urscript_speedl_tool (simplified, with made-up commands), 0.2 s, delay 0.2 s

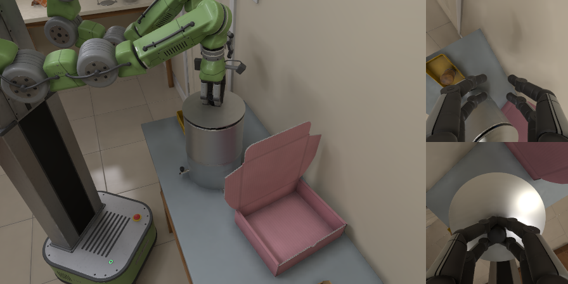R -2 572 791, 0 100 0, -24 0 -97, 0, tips 20 -5 144, 18 6 145, -18 5 145, -18 -6 145. L 30 547 1035, 47 88 0, 86 -46 -20, 36, tips 19 26 146, 18 -26 147, -18 -26 146, -18 26 147. Base. Camera 881, -1 68 73, 100 1 0

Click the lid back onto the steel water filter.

right: speedl(in_tool([0.000, 0.001, 0.028, 0.00, 0.00, 0.00]), a=5)
right: rq_move(255)
right: set_thumb([0.000, 0.000, 0.000])
right: set_index([0.000, 0.000, 0.000])
right: set_middle([0.000, 0.000, 0.000])
right: set_ring([0.000, 0.000, 0.000])
left: speedl(in_tool([0.000, 0.000, 0.000, 0.00, 0.00, 0.00]), a=5)
left: rq_move(184)
left: set_thumb([0.000, 0.000, 0.000])
left: set_index([0.000, 0.000, 0.000])
left: set_middle([0.000, 0.000, 0.000])
left: set_ring([0.000, 0.000, 0.000])
set_base([0.000, 0.000, 0.00])
